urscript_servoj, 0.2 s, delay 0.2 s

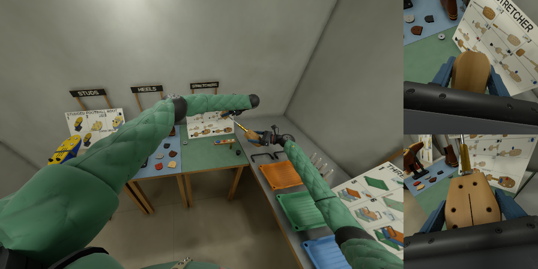R joints 27 33 -22 83 -76 56 -69, 888 -242 185, 39 88 -27, 91 -40 0, 88. L joints 83 -1 -99 54 -132 106 118, 984 -43 294, 28 71 -65, 91 -41 -5, 56. Torso joints 818. Base. Camera 152 6 824, 74 11 -67, 14 -99 -1
servoj([0.4649, 0.5761, -0.3886, 1.4522, -1.3329, 0.9783, -1.2081]) # right
rq_move(52) # right
servoj([1.4525, -0.0146, -1.7314, 0.9485, -2.3011, 1.8588, 2.0674]) # left
rq_move(126) # left
set_torso([0.818])
set_base([0.000, 0.000, 0.0000])

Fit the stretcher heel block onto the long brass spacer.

servoj([0.4641, 0.5753, -0.3870, 1.4530, -1.3306, 0.9780, -1.2098]) # right
rq_move(75) # right
servoj([1.4480, -0.0238, -1.7321, 0.9464, -2.3021, 1.8617, 2.0757]) # left
rq_move(148) # left
set_base([0.000, 0.000, -0.0003])
